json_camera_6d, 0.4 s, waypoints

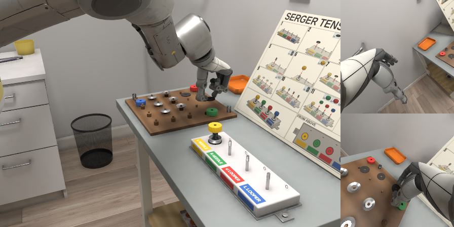R 110 -43 960, -5 86 50, 76 -29 58, 11, tips 17 32 122, 18 71 124, 7 47 71, -11 45 63. L -91 -388 1198, 4 91 41, -97 13 -20, 104, tips 9 10 133, 25 -112 135, 6 -113 135, -11 -113 131. Base. Camera 1222, -4 -91 -41
{"right": {"position": [0.110, -0.043, 0.960], "rotation": [-0.642, -0.410, 0.647, 0.765, -0.290, 0.575], "gripper": 0.011, "thumb": [0.017, 0.032, 0.122], "index": [0.018, 0.071, 0.124], "middle": [0.007, 0.047, 0.071], "ring": [-0.011, 0.045, 0.063]}, "left": {"position": [-0.091, -0.388, 1.198], "rotation": [0.237, 0.389, -0.890, -0.971, 0.129, -0.202], "gripper": 0.104, "thumb": [0.009, 0.010, 0.133], "index": [0.025, -0.112, 0.135], "middle": [0.006, -0.113, 0.135], "ring": [-0.011, -0.113, 0.131]}, "base": [0.000, 0.000, 0.000]}

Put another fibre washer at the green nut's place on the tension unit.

{"right": {"position": [0.112, -0.035, 0.876], "rotation": [-0.638, -0.383, 0.668, 0.769, -0.288, 0.570], "gripper": 0.000, "thumb": [0.017, 0.034, 0.121], "index": [0.018, 0.068, 0.122], "middle": [0.007, 0.048, 0.073], "ring": [-0.011, 0.044, 0.065]}, "left": {"position": [-0.091, -0.388, 1.198], "rotation": [0.237, 0.390, -0.890, -0.971, 0.130, -0.202], "gripper": 0.104, "thumb": [0.009, 0.010, 0.133], "index": [0.025, -0.112, 0.135], "middle": [0.006, -0.113, 0.135], "ring": [-0.011, -0.113, 0.131]}, "base": [0.000, 0.000, 0.000]}
